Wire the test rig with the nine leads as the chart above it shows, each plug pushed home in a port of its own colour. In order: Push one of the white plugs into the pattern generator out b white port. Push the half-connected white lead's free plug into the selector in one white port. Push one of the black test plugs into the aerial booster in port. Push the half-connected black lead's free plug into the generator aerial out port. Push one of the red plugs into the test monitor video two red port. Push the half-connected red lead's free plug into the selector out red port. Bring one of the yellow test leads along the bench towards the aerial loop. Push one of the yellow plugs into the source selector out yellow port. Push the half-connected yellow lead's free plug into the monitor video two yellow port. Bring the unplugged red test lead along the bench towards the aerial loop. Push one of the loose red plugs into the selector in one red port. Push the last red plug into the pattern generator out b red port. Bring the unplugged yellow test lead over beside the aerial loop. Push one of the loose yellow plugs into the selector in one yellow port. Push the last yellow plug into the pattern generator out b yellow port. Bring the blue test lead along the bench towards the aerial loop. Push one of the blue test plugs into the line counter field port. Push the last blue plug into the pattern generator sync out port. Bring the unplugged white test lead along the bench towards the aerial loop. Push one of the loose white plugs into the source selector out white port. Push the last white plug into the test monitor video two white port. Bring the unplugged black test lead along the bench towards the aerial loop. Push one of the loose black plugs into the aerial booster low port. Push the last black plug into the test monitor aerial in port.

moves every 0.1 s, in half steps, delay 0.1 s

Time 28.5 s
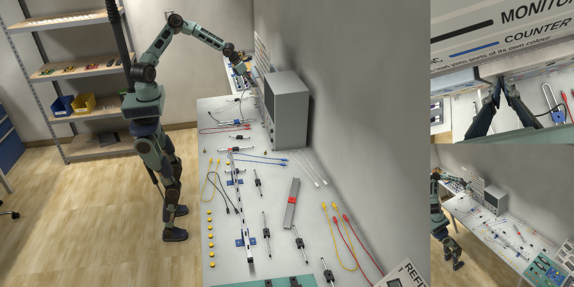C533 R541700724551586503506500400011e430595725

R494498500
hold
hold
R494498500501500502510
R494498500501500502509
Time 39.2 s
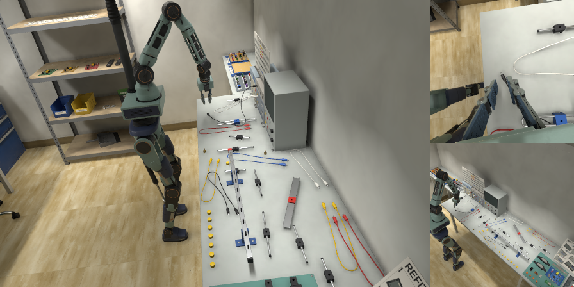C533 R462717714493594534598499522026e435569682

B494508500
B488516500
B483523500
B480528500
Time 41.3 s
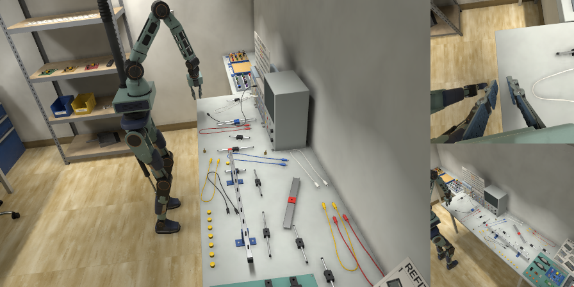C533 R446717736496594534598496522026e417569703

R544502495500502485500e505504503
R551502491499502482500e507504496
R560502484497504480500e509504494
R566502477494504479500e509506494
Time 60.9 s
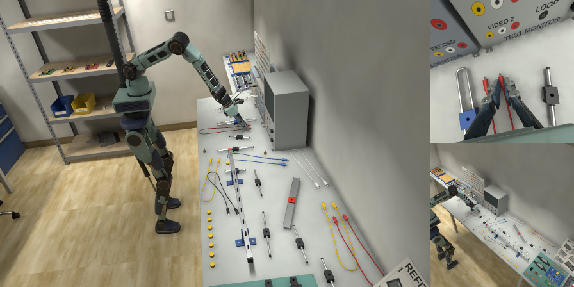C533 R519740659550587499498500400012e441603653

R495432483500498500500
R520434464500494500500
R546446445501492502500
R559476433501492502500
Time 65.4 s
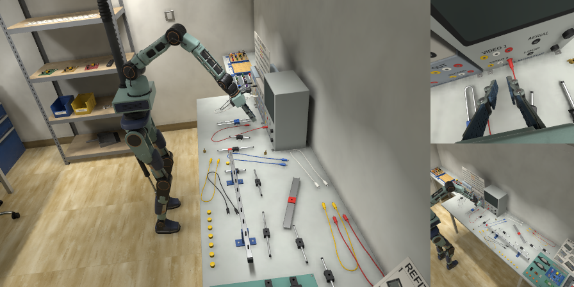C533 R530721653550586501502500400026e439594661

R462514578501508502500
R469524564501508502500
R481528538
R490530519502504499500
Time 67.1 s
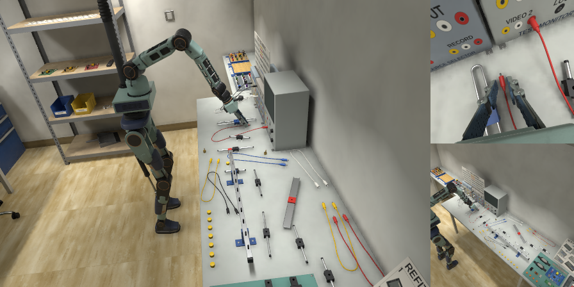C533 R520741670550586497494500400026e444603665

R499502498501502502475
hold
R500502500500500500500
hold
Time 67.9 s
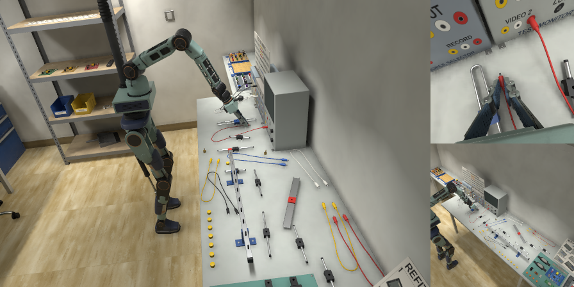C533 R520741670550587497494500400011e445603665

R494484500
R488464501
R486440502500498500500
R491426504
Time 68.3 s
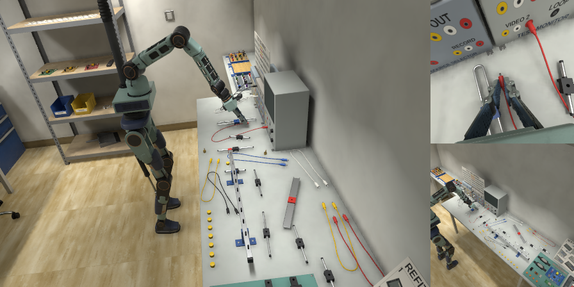C533 R519736670550587497494500400011e443599665

R508412506501494502500
R528402511499490502500
R548406517499486502500
R557430522501486502500e494486566
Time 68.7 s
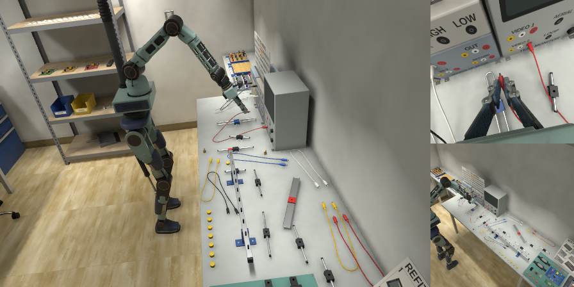C533 R522716672549587500500500400011e435586673

R563476519500492500500e518518545
R557520514
R545536507499498498500
R530528503
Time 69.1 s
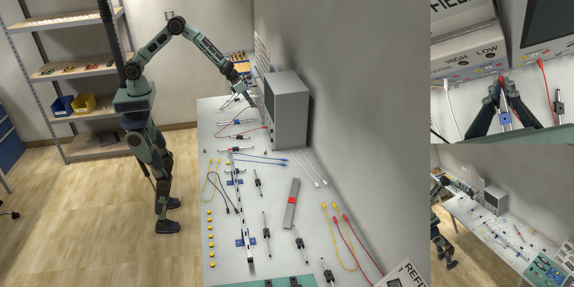C533 R535713675548587503506500400011e438588684

R513514501
R504506501
hold
hold
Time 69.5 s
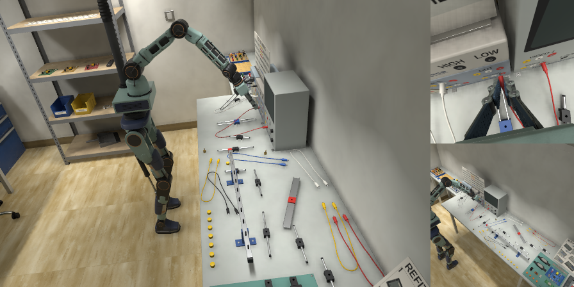C533 R538716676549587503506500400011e441593683

R505502497500502500500
R512502497499502498500
R514502498499502498500
R512500499
R515500500
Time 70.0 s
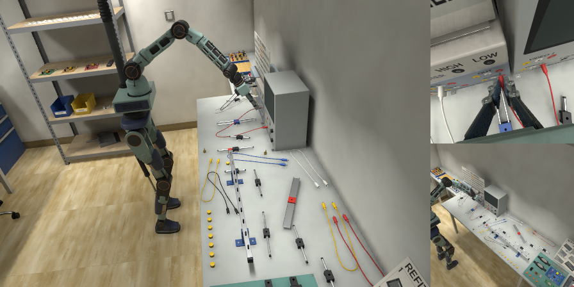C533 R539716675550587502505500400011e442594684

R517500502
R519500501499500498500
R521498501501500496500
R525498502500500494500
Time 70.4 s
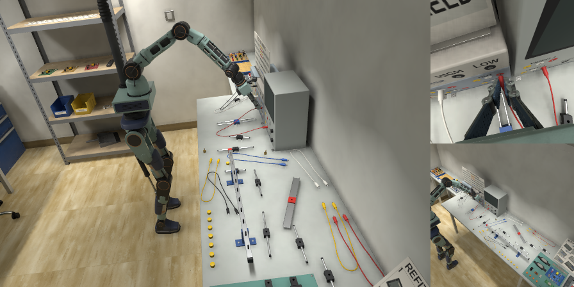C533 R542716675550587502505500400011e443596685

R529496501
hold
hold
R510496499499500496500
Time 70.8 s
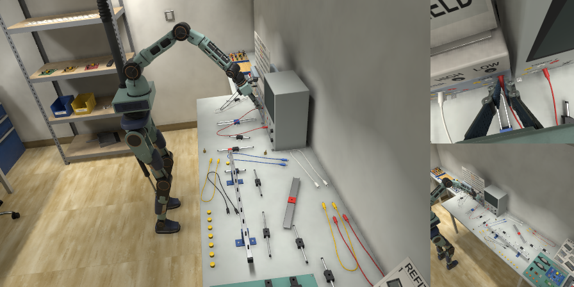C533 R543716675550587503505500400011e444597685

R502498499499500498500
R496498499
R494498500500500500500
hold
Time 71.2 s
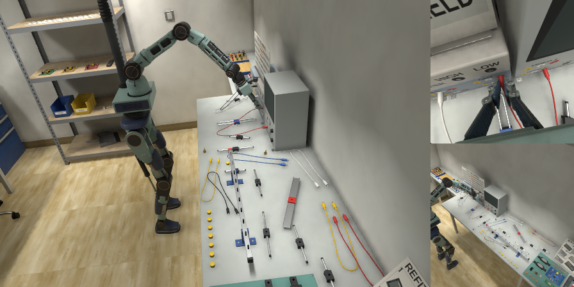C533 R543716675550586502505500400011e444596685

R494498500
hold
hold
R494498500501500502510
R494498500501500502508
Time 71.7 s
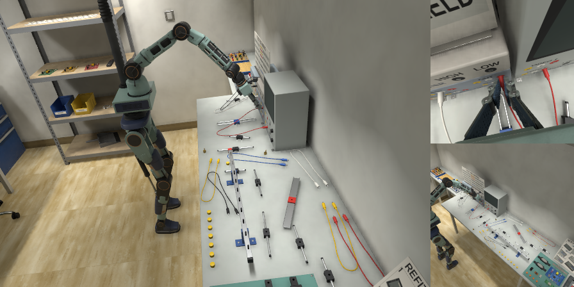C533 R543716675550586502505500400011e443596685

hold
hold
R491494498
R477478498
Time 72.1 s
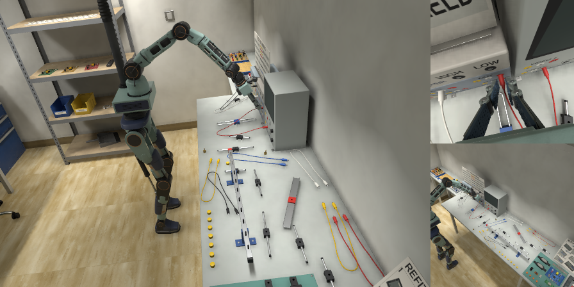C533 R542716675550587503505500400019e443596685

R463462491500500500507
R450454484
R443462457500502506500
R440480419501504510500
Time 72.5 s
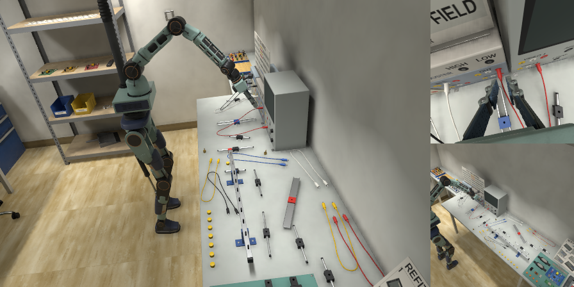C533 R534709673550587502505500400026e437587683

R437496394502504514500
R437502386502504514500
R440502389500504515500
R437502386500506515500e489498464
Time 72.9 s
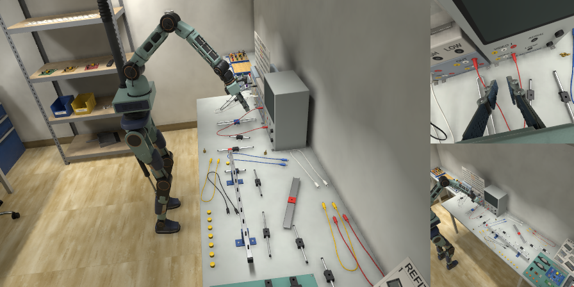C533 R521706653542591502502501400026e432581672

R438500388500506515500
R438500390499504513500
R438502388499504513500
R438502390502506514500
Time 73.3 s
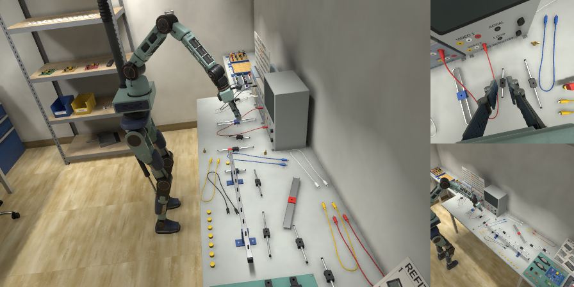C533 R507706629533594500498501400026e429581663

R438500390502506514500
R438502390500504515500
R438502390499504513500
R438500388499506513500
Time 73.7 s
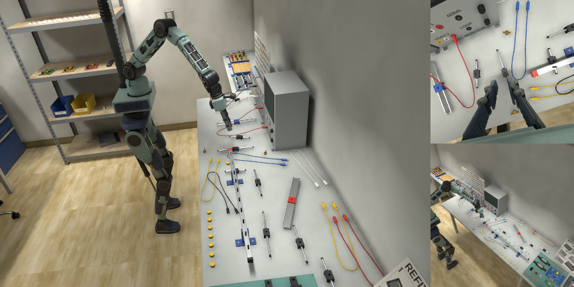C533 R494706604523597500494501400026e427585653

R438502390499506513500
R439502392499504513500e502540454
R441514393500506515500e506552451
R449536408500506515500
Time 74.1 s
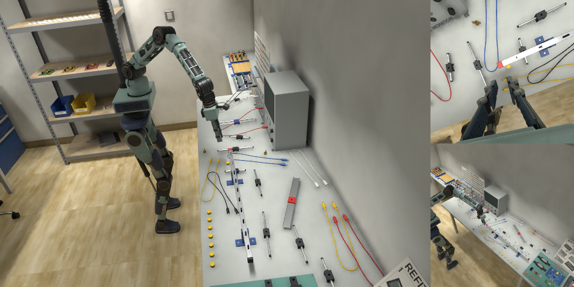C533 R480707580514599499491501400026e427592642

R462558431500506515500
R474572457499504513500
R489570480500504508500
R496556493500502506500
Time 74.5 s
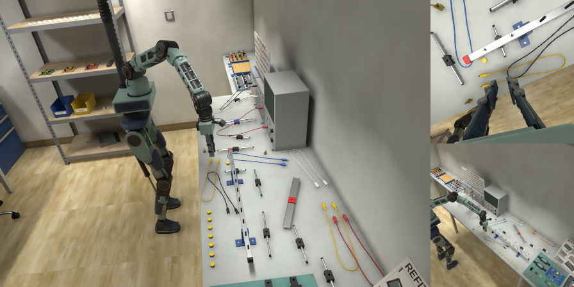C533 R471718564503600500487501401026e429607631

R499534498499502504500
R500514500
hold
hold
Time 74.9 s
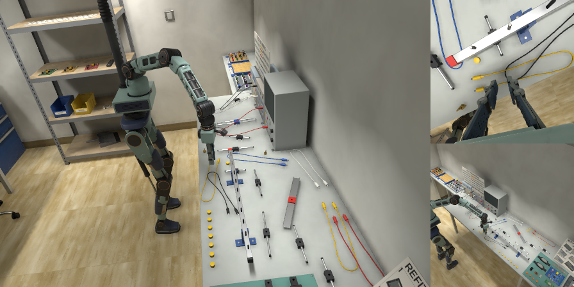C533 R470726563499600500485500401026e431614629

hold
B500498500
B499495500
B498490500
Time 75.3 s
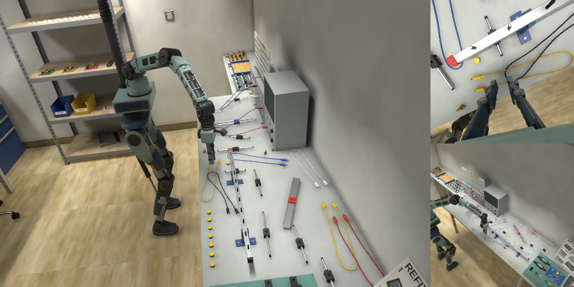C533 R471726563500600500485500401026e431614629

B497484500
B496479500
B495475500
B494472500
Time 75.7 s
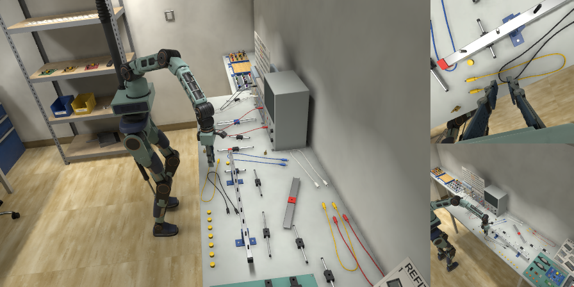C533 R470726557500600500485500401026e430614623

B493469500
B493466500
B493464500
B493464500
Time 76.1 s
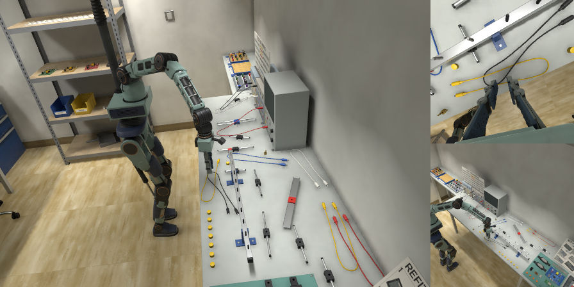C533 R468726543500600500485500401026e428614609

B493464501
B493465501
B493467500
B493470500
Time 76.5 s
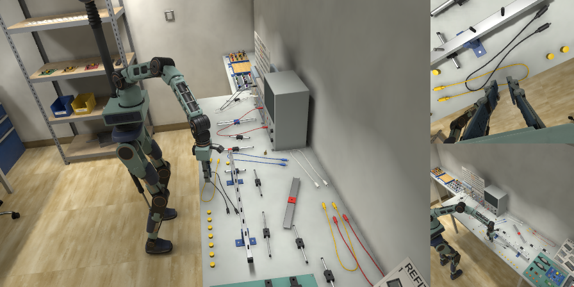C533 R466726527500600500485500401026e426614593

R501500502 B494473500
B495476500
B496481500
B497486500
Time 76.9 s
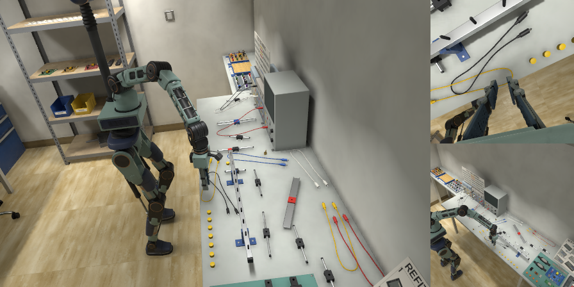C533 R464726515500600500485500401026e424614581

B499492500
hold
hold
hold
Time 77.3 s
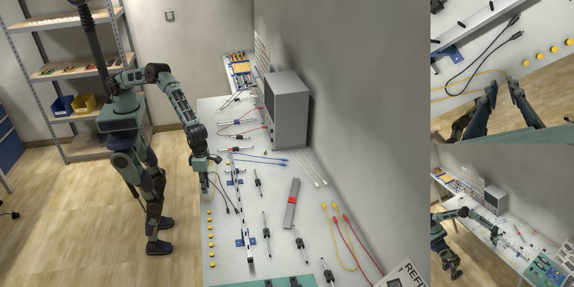C533 R464726511500600500485500401026e424614577

hold
hold
R497514497500500500497
R496530491
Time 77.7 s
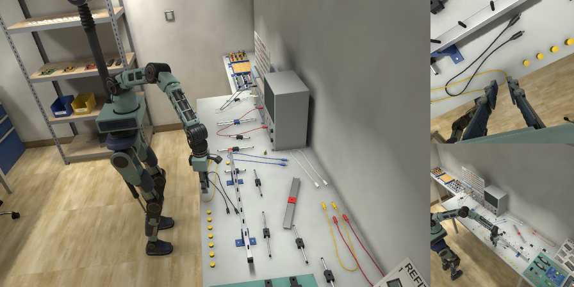C533 R464726511500600500485500401026e424614577

R493544487
R493548487
R494544491
R497536495
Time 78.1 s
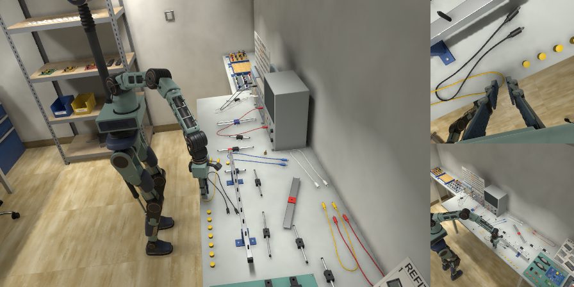C533 R462734509499600500485500401023e424620574

R499528496
R499522498
R500512500
R500504500
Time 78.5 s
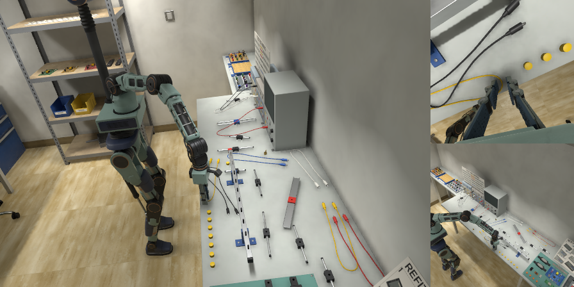C533 R462741508499600500485500401023e424625572

R500502500499500498477
hold
hold
hold
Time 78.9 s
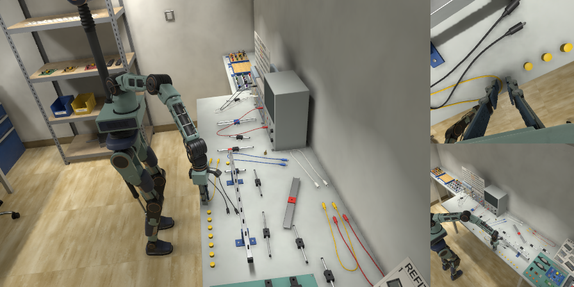C533 R462742508500600500485500401018e423625572

hold
hold
hold
hold
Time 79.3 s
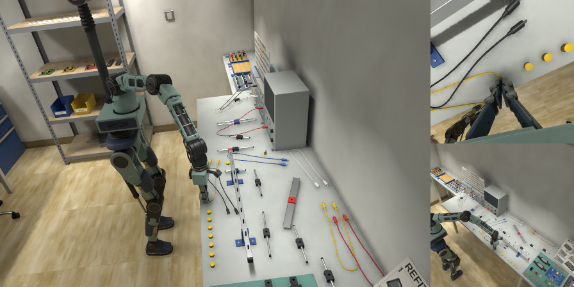C533 R462742508500600500485500401003e423625572

hold
hold
R499500502
hold
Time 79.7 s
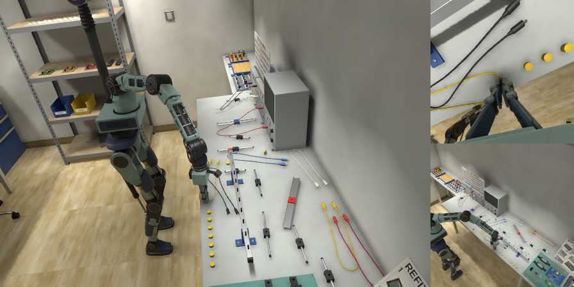C533 R462742508500600500485500401003e423625572

hold
hold
hold
R500496500
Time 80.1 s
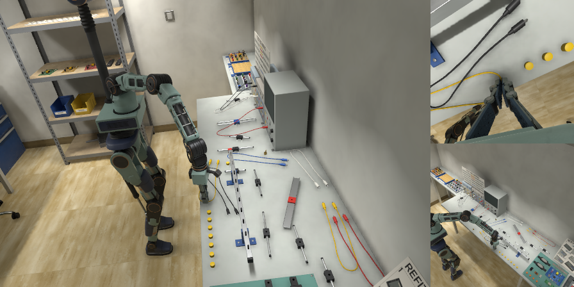C533 R462742508500600500485500401003e423625573

R502482501
R505464503
R508444508
R512430515
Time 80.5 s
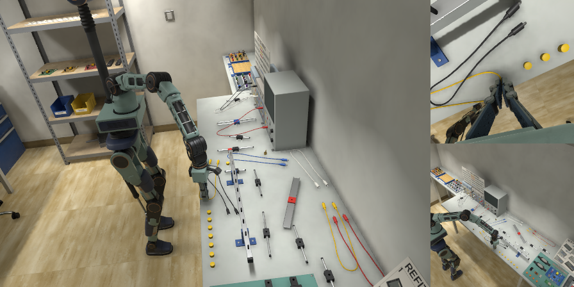C533 R462738509501600500485500401003e423622573

R518416528
R521408540
R522400554
R523396564
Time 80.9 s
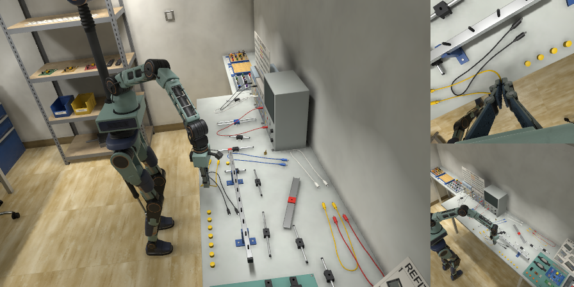C533 R466720514501600499485500401003e423608580

R521396573e499426566
R520400575
R519398572
R516394568
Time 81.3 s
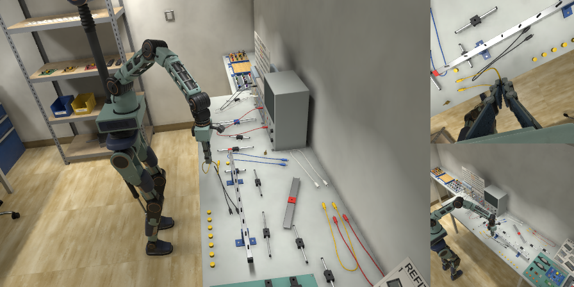C533 R470698530501600499485499401003e422591594

R514388561
R511384551
R509380535
R506382523
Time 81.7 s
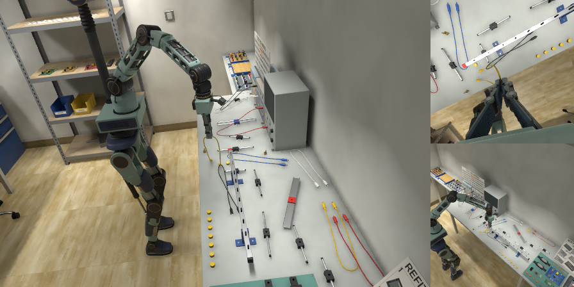C533 R474673543501600499485500401003e416578605

R503386512
R502396506501500502500
R500412500
R500430500
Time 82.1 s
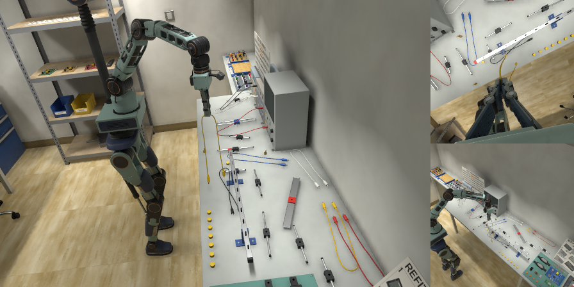C533 R474649546500600500485500401003e411573608

R500450500
R502462499
R502482499
hold
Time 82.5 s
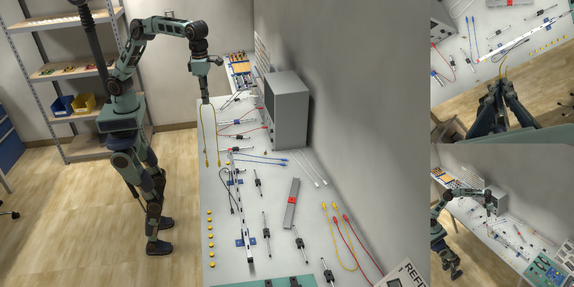C533 R474636546500600500485500401003e411573607

R500500500
hold
hold
hold
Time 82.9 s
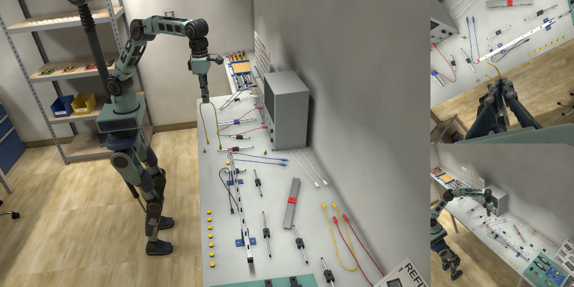C533 R474635546500600500485500401003e411573607

hold
hold
hold
hold
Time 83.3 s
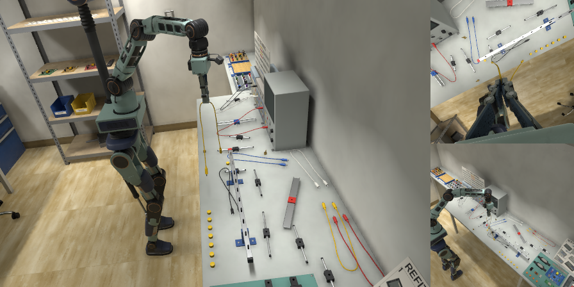C533 R474635546500600500485500401003e411573607

hold
hold
hold
hold
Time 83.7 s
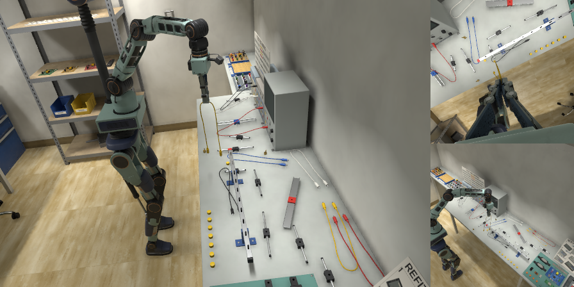C533 R474635546500600500485500401003e411573607

hold
hold
hold
hold
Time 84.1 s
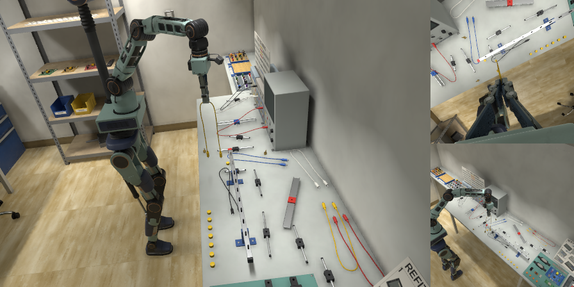C533 R474635546500600500485500401003e411573607

hold
hold
hold
hold
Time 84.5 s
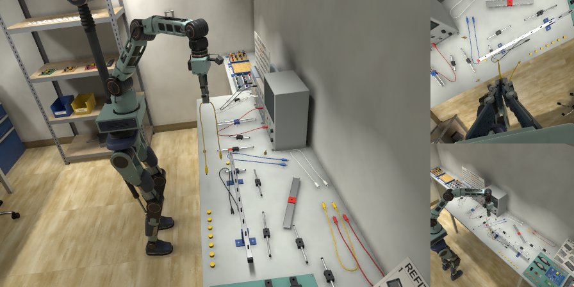C533 R474635546500600500485500401003e411573607

hold
hold
hold
hold
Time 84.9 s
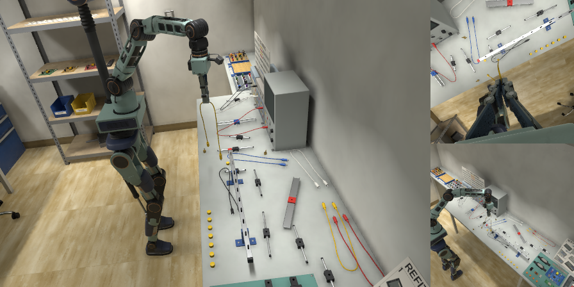C533 R474635546500600500485500401003e411573607

hold
hold
hold
hold
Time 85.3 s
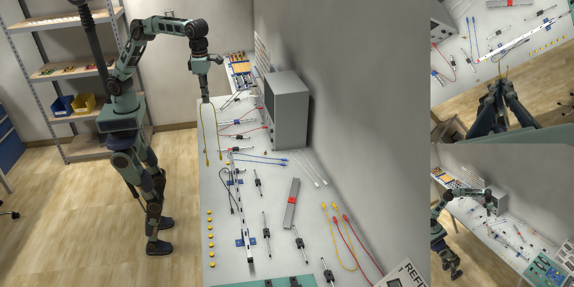C533 R474635546500600500485500401003e411573607

hold
hold
hold
hold
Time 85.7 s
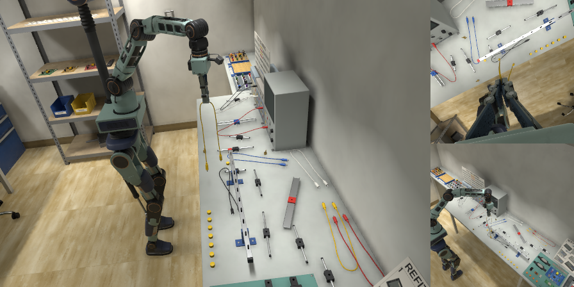C533 R474635546500600500485500401003e411573607

hold
hold
hold
hold
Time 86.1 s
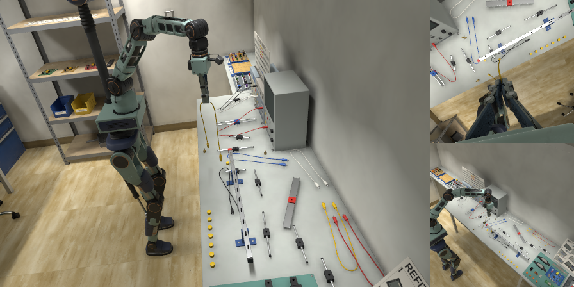C533 R474635546500600500485500401003e411573607

hold
hold
hold
hold
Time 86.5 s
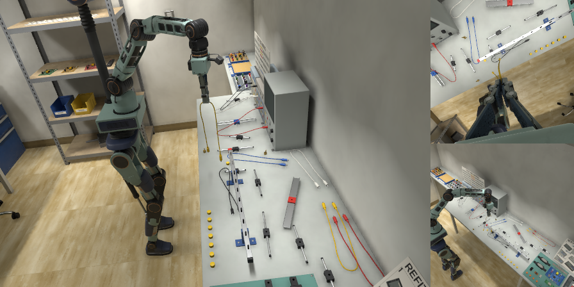C533 R474635546500600500485500401003e411573607

hold
hold
hold
hold
